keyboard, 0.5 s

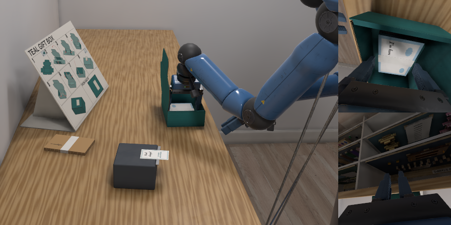R 230 722 1482, -72 68 11, -12 3 -99, 21. L 73 648 1507, -4 94 34, -99 0 -12, 94. Base. Camera 1492, 2 41 91, 100 -4 0

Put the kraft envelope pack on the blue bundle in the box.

L> d26 r122 w24 i8 e2
